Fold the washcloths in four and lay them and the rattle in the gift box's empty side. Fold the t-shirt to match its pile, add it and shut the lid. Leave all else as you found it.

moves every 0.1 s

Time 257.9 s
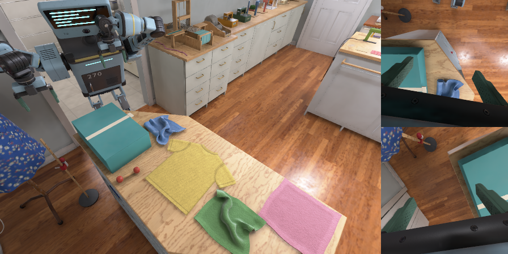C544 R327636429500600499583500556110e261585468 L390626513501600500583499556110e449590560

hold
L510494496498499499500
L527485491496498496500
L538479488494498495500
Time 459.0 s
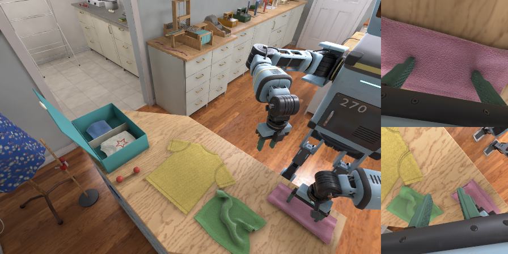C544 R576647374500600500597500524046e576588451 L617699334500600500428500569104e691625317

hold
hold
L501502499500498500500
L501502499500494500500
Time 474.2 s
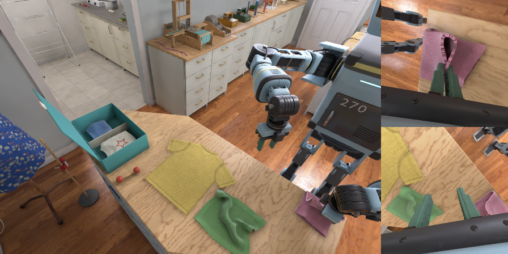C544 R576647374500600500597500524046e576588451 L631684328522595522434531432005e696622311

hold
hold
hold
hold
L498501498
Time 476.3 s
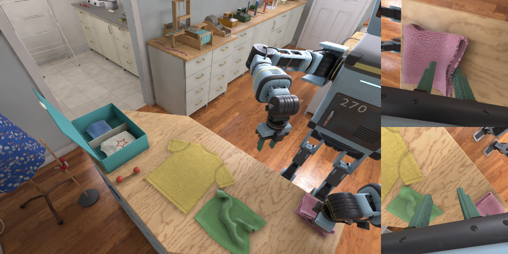C544 R576647374500600500597500524046e576588451 L625692322517597517433524430032e692625316

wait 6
L499498499499500501500
L498494498498500502500
L497488496496500504500
L496483496495500505500e508487489
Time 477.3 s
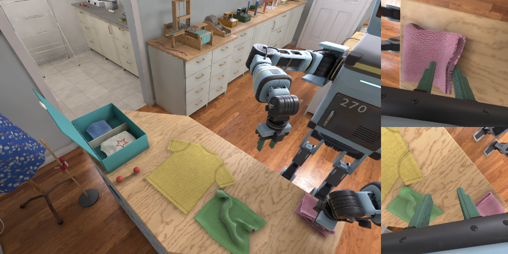C544 R576647374500600500597500524046e576588451 L624690321514598514432520429032e693623314

L498480498494500506500
L501481501494500506500
L504484505494500505500
L508487510495500504500
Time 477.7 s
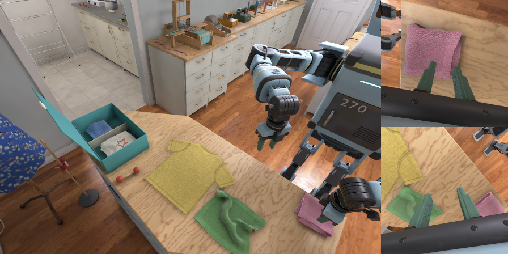C544 R576647374500600500597500524046e576588451 L624681322505600505431507428032e698618308

L510490511496500504500
L508493508497500503500
L505496505
hold
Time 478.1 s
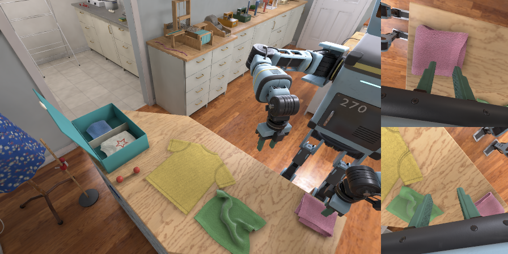C544 R576647374500600500597500524046e576588451 L628678325500600500431500428032e703616305

L500500501500500500500
hold
hold
L500505500500500500504
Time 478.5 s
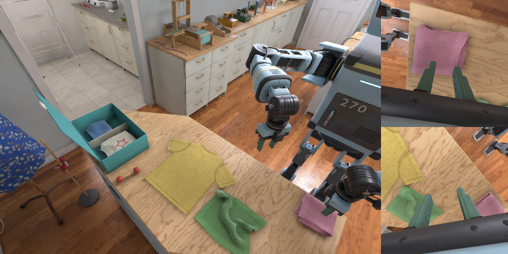C544 R576647374500600500597500524046e576588451 L628678326500600500431500428032e703616305

L500511500
L500516500
L500520500
L500522500
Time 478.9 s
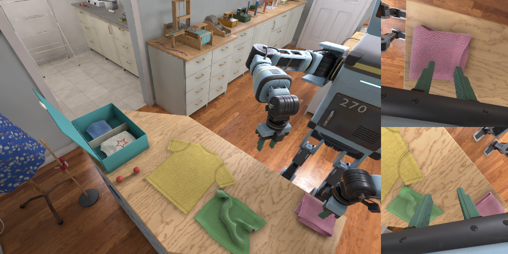C544 R576647374500600500597500524046e576588451 L628685326500600500431500428036e703620306

L500522500
L500521500
L500521500e498507504
L500517500
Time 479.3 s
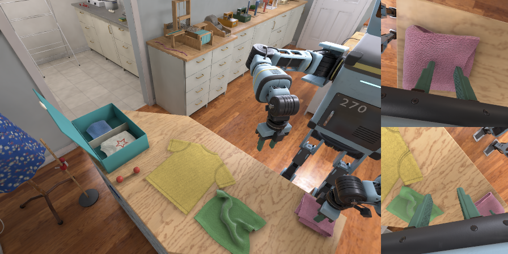C544 R576647374500600500597500524046e576588451 L628694326500600500431500428036e702624308

L500512500
hold
L500502500
hold
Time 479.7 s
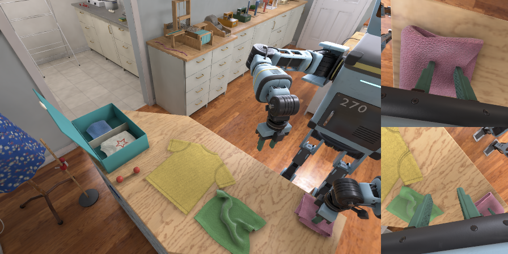C544 R576647374500600500597500524046e576588451 L628697326500600500431500428036e702625308

hold
L502502502
L504502505
L507502508
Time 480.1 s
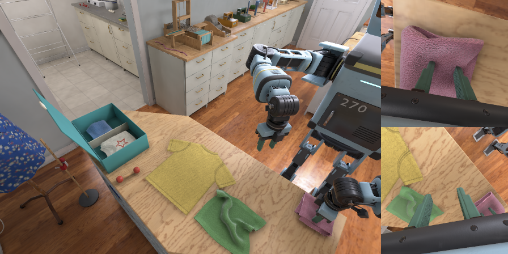C544 R576647374500600500597500524046e576588451 L629697327499600500431500428036e703626308

L510502510
L511502510
L510502510
L510502511
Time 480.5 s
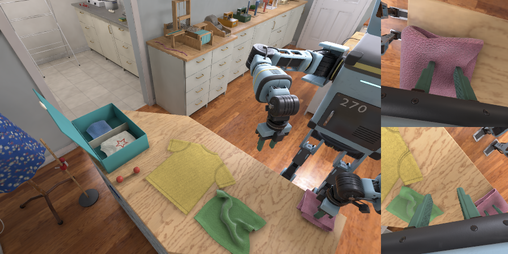C544 R576647374500600500597500524046e576588451 L633697331499600500431500428036e705626306

L510502511
L510502510
L510502510
L509502509
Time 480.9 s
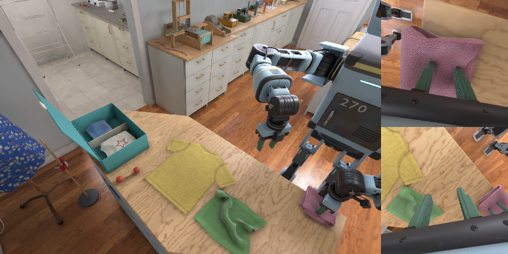C544 R576647374500600500597500524046e576588451 L636697334499600500431500428036e707627305

L507502506
L504502503
hold
hold
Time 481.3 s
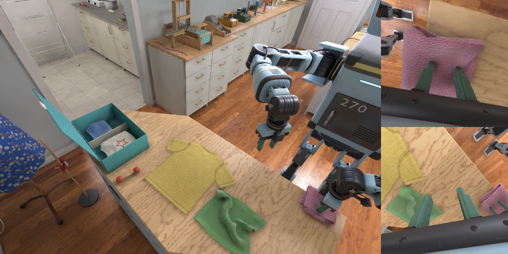C544 R576647374500600500597500524046e576588451 L638697336499600500431500428036e708627305

R504501498500497500500 L501492500500500499510
R508503495500493500500 L500481499
R512505492500490500500 L500470494e502481493
R516506491500488500500 L501463489
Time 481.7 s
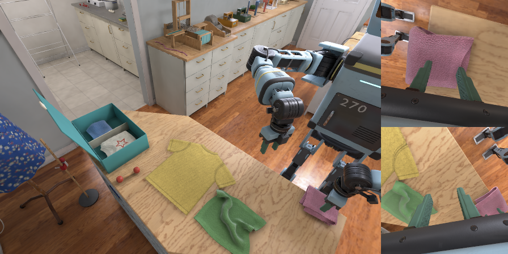C544 R579648372500600500594500533046e576589449 L638690335500600500431500428046e708623304

R517507490500486500500 L502460484
R518508490500486500500 L503461481501501500500
R518507490500486500500 L503462479
R517506490500486500500 L503462478500501500500
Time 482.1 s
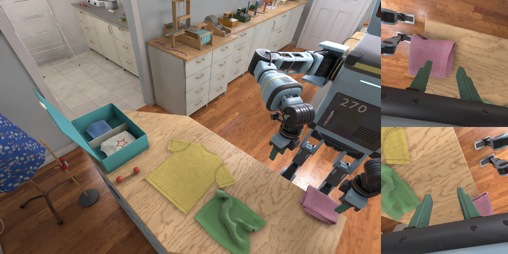C544 R588651367500600500584500555046e577590443 L639670326500600500430500429046e712614300

R517507490500487500500 L504463478
R516507490500487500500e504500488 L504465478500501500500e509479494
R513505492500489500500 L503471482
R510503495499493500500 L503479487
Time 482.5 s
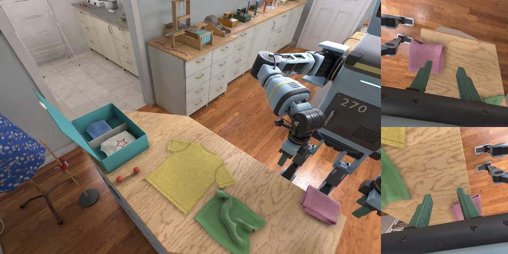C544 R594654363500600500574500568046e579591438 L640657318500600500429500429046e716605297

R505503498 L501490494
R501501499500499500500
hold
R500500500 L500500500
hold
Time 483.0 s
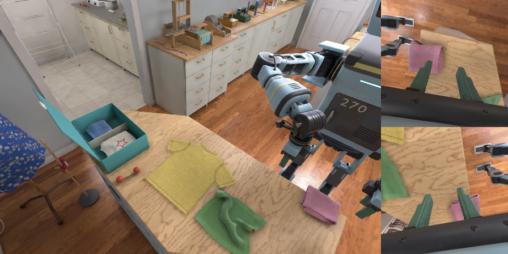C544 R595654363500600500571500570046e579591437 L641654316500600500429500430046e716604297

B502497500
B504492500
B507487501
B510482501
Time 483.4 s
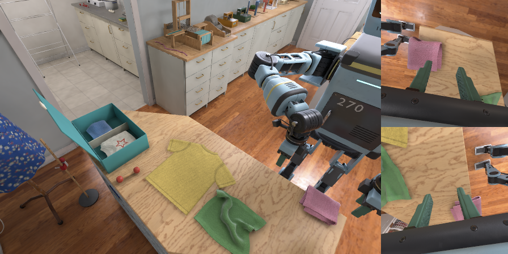C544 R591654364500600500571500570046e575591438 L637654317500600500429500429046e713604298

B513477500
B514473500
B516469501
B518467502
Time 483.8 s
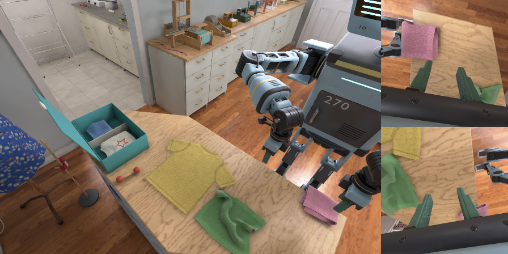C544 R577654368500600500571500570046e563591442 L623654321500600500429500429046e700604302

B519466501
B519464501
B519464501
B519465501
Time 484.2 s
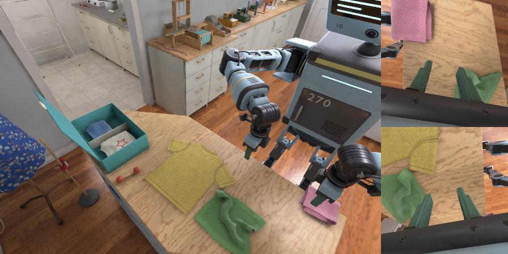C544 R560654373500600500571500570046e546591446 L606654326500600500430500429046e684604307

B518467501
B517470501
B515473501
B512477501
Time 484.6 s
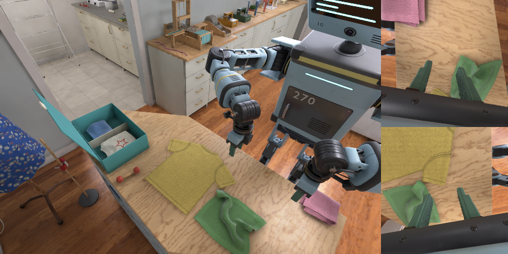C544 R546654376500600500571500571046e531591450 L592654330500600500430500429046e669604311

B510481501
B507486500
B505492500
B502497500
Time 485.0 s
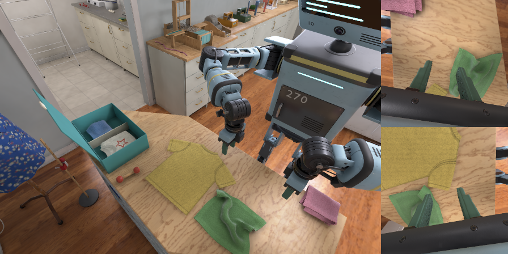C544 R540654378500600500571500571046e523591452 L586654332500600500430500429046e662604313

hold
hold
hold
hold
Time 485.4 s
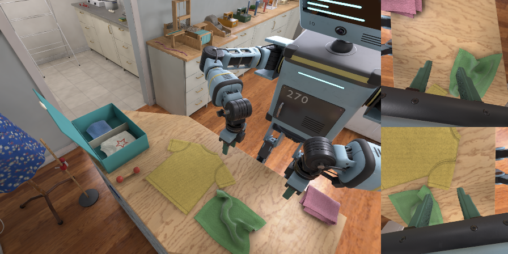C544 R541654378500600500571500571046e523591452 L587654332500600500430500429046e662604313

hold
hold
hold
R499506495500497500493 L497506498
R497513489500493500500 L492514494500501500500
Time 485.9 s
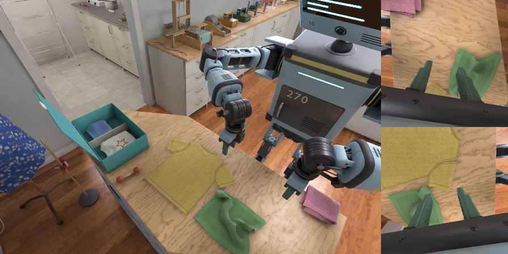C544 R540655377500600500569500572040e524592452 L586655332500600500430500429046e662604313

R495521482500490500493 L488522491500503500500
R494526477500488500493 L485527489500503500500
R494528476500487500500 L484529487500503500500
R494528476500486500500 L484529488500503500500
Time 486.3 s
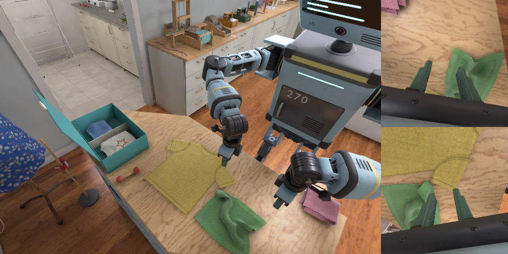C544 R538666368500600500555500583032e527599443 L579666327500600501427501432046e657610316

R494527476499486500500 L484529488499503500500
R494527476499486500500 L484529488499503500500
R493528476500486500500e518516475 L484529488500503500500
R494527476500486500500 L485528488500502501500
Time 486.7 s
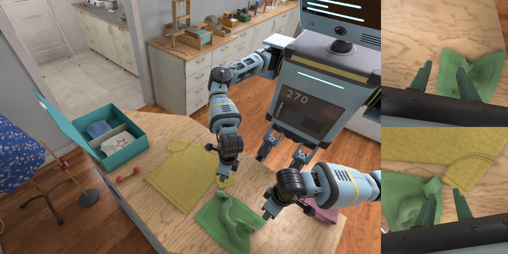C544 R535678357501600501536499593032e534607432 L572679322501600500424501435046e649616321

R495521480499489501500 L488523490499502501500
R497516486499492501500 L491516493
R498508493 L495508498500501500500
R500502499500499500500
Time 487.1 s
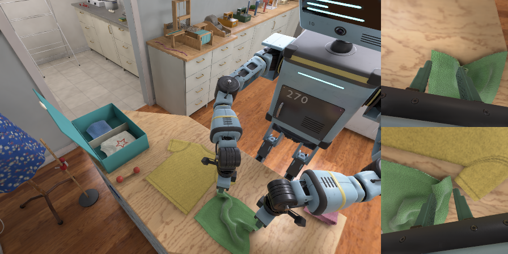C544 R533686351500600500524500597032e540612425 L568687319500600500422500437046e644620325

R500499500 L500499500
R500500500
R500501500500500500518 L500501499500500500497
R500503498500499500500 L500503500
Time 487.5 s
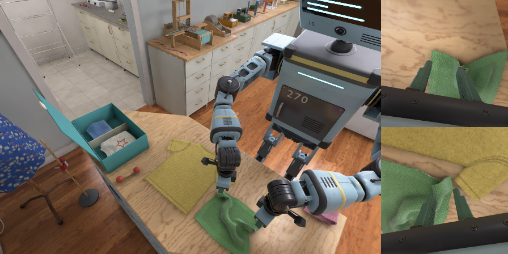C544 R533686351500600500524500597039e540612425 L568687319500600500422500437046e644620325

R500505497500498500500 L500507501
R500509495500497500500 L500511501
R499512494500497500500 L500514501e498503502
R499513496500498500500 L500515501
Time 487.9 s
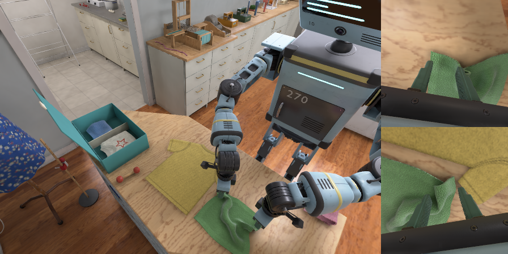C544 R533689349500600500520500598050e543615422 L568692319500600500422500437043e644622326

R499513498 L500514501
R500514499 L501515501
R501514500 L501515500
R500511500 L500512500
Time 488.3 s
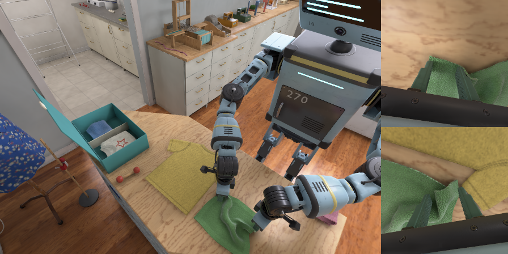C544 R533695348500600500519500598050e545619421 L568698319500600500422500437043e643625328

R500508500 L500509501
L500504500
R500501500
hold
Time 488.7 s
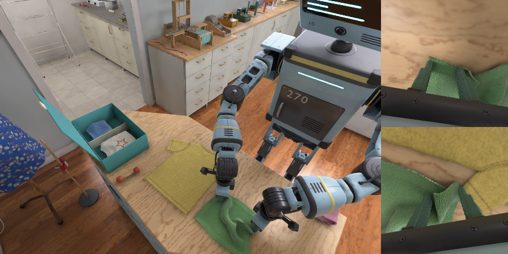C544 R533698348500600500519500598050e546620421 L568700320500600500422500437043e643626328

hold
R499500500500500500497 L500502500500500500497
hold
L500502500500500500497
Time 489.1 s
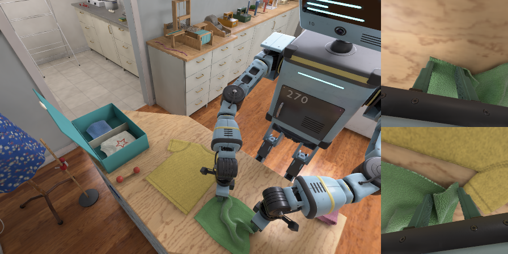C544 R532698348500600500519500598047e546620421 L568700320500600500422500437040e643626328

R500500499500500500497
L501502500500500499497
R500500500500500500497
L501502500500500500497
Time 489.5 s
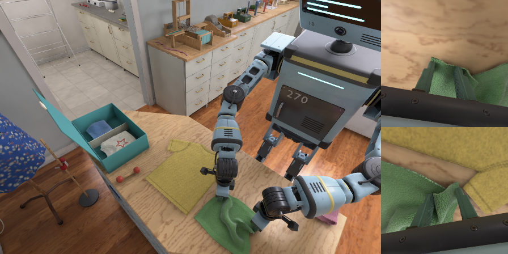C544 R533698348500600500519500598041e546620421 L568700320500600500422500437035e642626328

R500499500500500500497
L501502500500500500497
R500500499500500500497
L501502500500500499497
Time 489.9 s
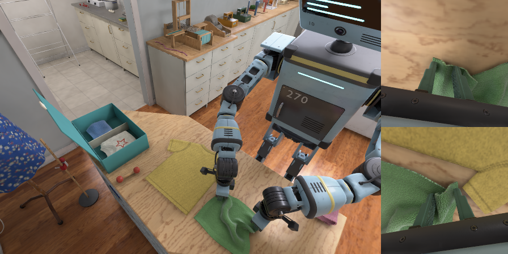C544 R532698348500600500519500598035e546620421 L568700320499600500422499437029e643626328

R500500500500500500497
L501502499500500500497
R499500500500500500497
L501502500501500499497
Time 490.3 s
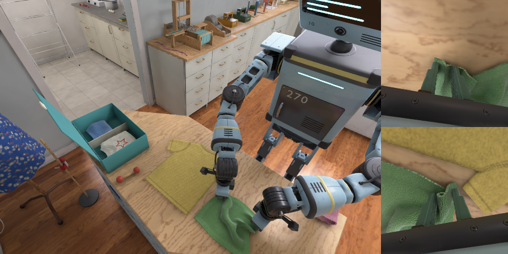C544 R532698348500600500519500598029e546620421 L568700320499600500422499437024e643626328

R500500500500500500497
L501502500500500500497
R500500500500500500497
L501502500500500500497
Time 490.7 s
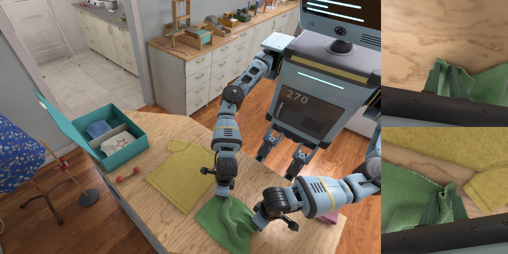C544 R532698348500600500519500598023e546620421 L568700320499600500422499437018e643626328

R500500499500500500497
L501502500500500499497
R500500500500500500497
L500502499500500500497
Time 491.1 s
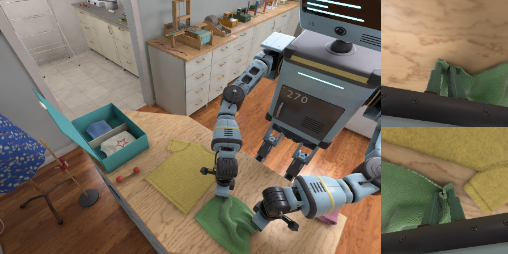C544 R533698348500600500519500598017e546620421 L568700320500600500422500437012e643626328

R500500500500500500497
L501502500500500500497
R500500499500500500497
hold
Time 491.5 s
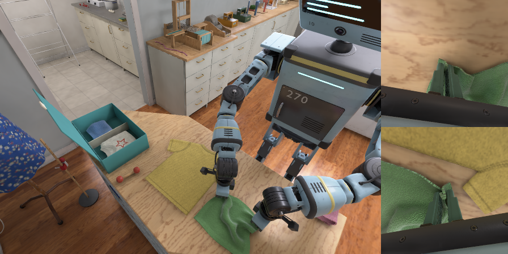C544 R533698348500600500519500598011e546620421 L568700320499600500422499437005e643626328

R500500500500500500497
hold
L501502500500499499508
hold
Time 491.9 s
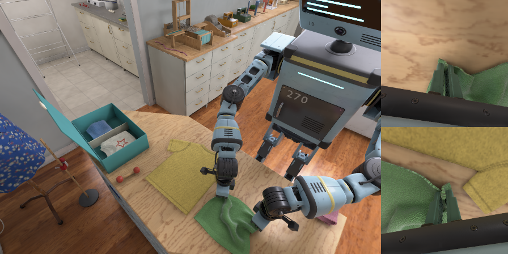C544 R533698348500600500519500598009e546620421 L568700320500600500422499437005e643626328

hold
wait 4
R500500500500500500497 L501502500500500500504
hold
hold
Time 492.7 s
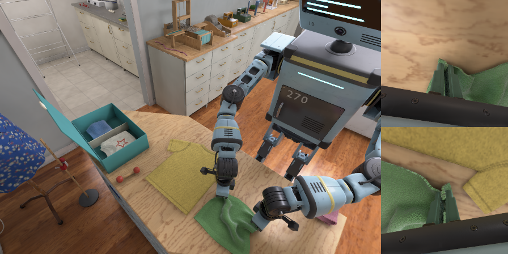C544 R533697348500600500519500598006e546620421 L568700320499600500423499437005e643626328

hold
R500500500500500500497
R500500500500500500504
hold
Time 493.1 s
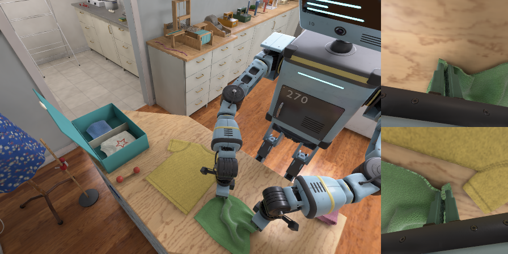C544 R533697348500600500519500598006e546620421 L568700320499600500423499437005e643626328

hold
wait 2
R500495500500501500500 L501496499
R500489500500503500500 L501490499
R500482499500505500500 L500481498500499500504
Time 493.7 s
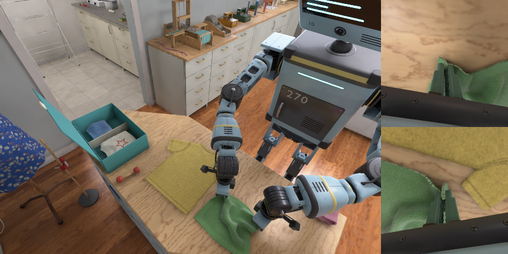C544 R533694348500600500523500597006e545619421 L568697319500600500423500437005e643625327

R501478500500507500500e494484502 L500476498501498500500
R501476501500508500500 L500474498
R501476500500508500500 L500474498500498500500
R501476500500509500500 L501475499
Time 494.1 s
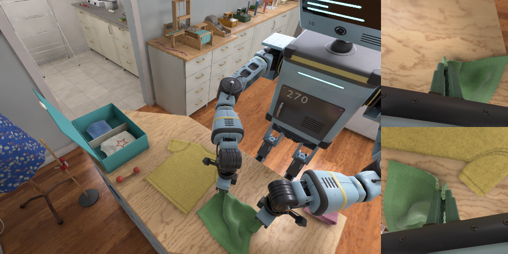C544 R533683348500600500534500594006e542612423 L568685318500600500424500435004e645620325

R501475501500509500500 L501474498500498500500
R501476501500510499500 L502474497e502484495
R501477501500510499500 L502475497500498499500
R501476501501510500500 L502475497500498500500
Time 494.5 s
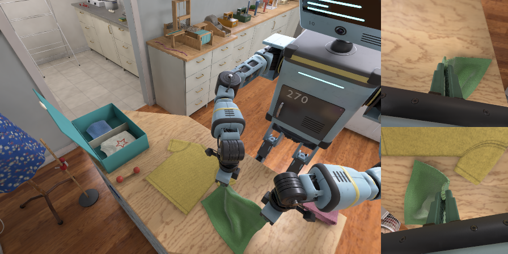C544 R534672349500600500547500588006e539606425 L569674317500600500426500433004e646613323

R501476501501510500500 L502475497501498500500
R501475501500510500500e497483502 L503474496501497500500
R501476501500510500500 L503474497500497500500
R501475501500510500500 L502474498
